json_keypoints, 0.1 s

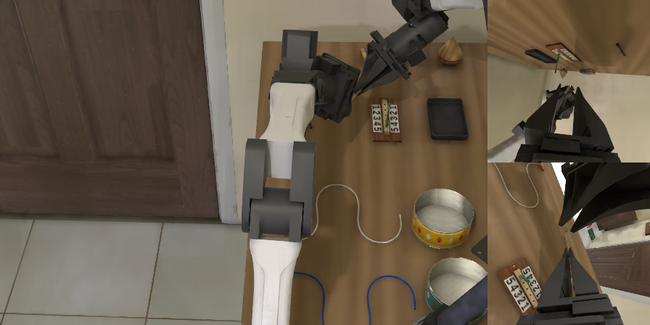R 418 -268 118, 32 77 -56, 59 30 75, 4. L 411 -209 111, 7 -84 -53, 100 9 -1, 27. Camera -313 611 1098, 54 -44 -72, -66 -75 -4
{"right": {"points": [380.5, -359.9, 185.2, 411.4, -271.3, 109.4, 425.4, -264.1, 127.3]}, "left": {"points": [402.6, -108.0, 175.2, 435.0, -207.0, 110.9, 387.8, -211.4, 111.5]}}

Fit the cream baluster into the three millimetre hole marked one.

{"right": {"points": [380.5, -359.9, 185.3, 412.4, -270.8, 110.8, 424.2, -264.7, 125.8]}, "left": {"points": [402.8, -108.3, 175.6, 441.3, -206.7, 111.2, 381.9, -212.3, 112.0]}}
